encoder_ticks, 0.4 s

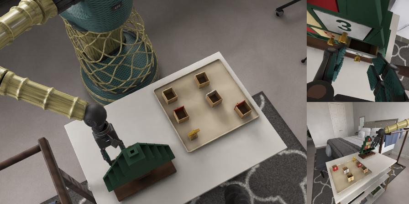R joints 139 57 32 109 -94 -54 58, 778 -429 178, 43 -8 -90, -19 -98 0, 53. Torso joints 537. Base. Camera 1206 -472 1491, -36 21 -91, 62 78 -6
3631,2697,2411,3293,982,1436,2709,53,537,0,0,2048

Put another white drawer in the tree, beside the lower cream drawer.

3629,2696,2411,3290,981,1441,2709,49,537,0,0,2048
